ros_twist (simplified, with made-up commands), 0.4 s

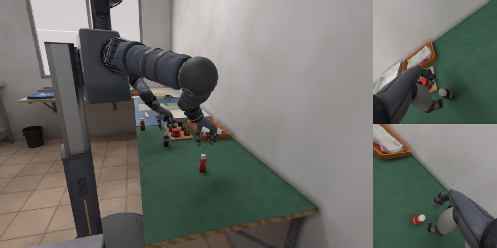R 390 -288 156, 0 0 -100, 99 -11 0, 44, tips 15 18 124, 23 76 125, 6 77 126, -10 40 66, -21 39 60. L 362 56 121, 0 -1 -100, -99 12 0, 44, tips 15 -17 124, 24 -77 126, 6 -76 125, -10 -40 66, -22 -39 59. Base. Camera -120 -930 522, 51 80 -33, 85 -53 3

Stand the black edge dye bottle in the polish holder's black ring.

right_twist: {linear: {x: 0.000, y: 0.000, z: 0.000}, angular: {x: 0.00, y: 0.00, z: 0.00}}
right_gripper: {position: 0.044}
right_thumb: {thumb_x: 0.000, thumb_y: 0.000, thumb_z: 0.000}
right_index: {index_x: 0.000, index_y: 0.000, index_z: 0.000}
right_middle: {middle_x: 0.000, middle_y: 0.000, middle_z: 0.000}
right_ring: {ring_x: 0.000, ring_y: 0.000, ring_z: 0.000}
right_little: {little_x: 0.000, little_y: 0.000, little_z: 0.000}
left_twist: {linear: {x: 0.001, y: 0.003, z: -0.061}, angular: {x: 0.00, y: 0.00, z: 0.00}}
left_gripper: {position: 0.044}
left_thumb: {thumb_x: 0.000, thumb_y: 0.000, thumb_z: 0.000}
left_index: {index_x: 0.000, index_y: 0.000, index_z: 0.000}
left_middle: {middle_x: 0.000, middle_y: 0.000, middle_z: 0.000}
left_ring: {ring_x: 0.000, ring_y: 0.000, ring_z: 0.000}
left_little: {little_x: 0.000, little_y: 0.000, little_z: 0.000}
cmd_vel: {linear: {x: 0.000, y: 0.000}, angular: {z: 0.000}}
